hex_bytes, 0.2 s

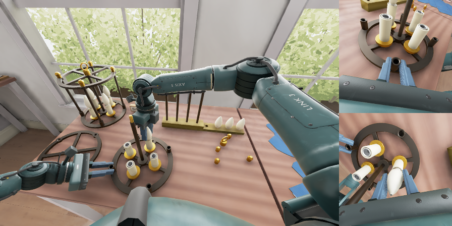R -91 401 330, -6 99 -13, 39 14 91, 34. L -233 484 228, 80 50 33, 38 0 -92, 20. Base. Camera 516, 0 66 75, 100 0 0

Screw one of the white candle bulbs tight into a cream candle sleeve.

7FD7FC80C811879BBDBDB800800800800800800DBB800800800
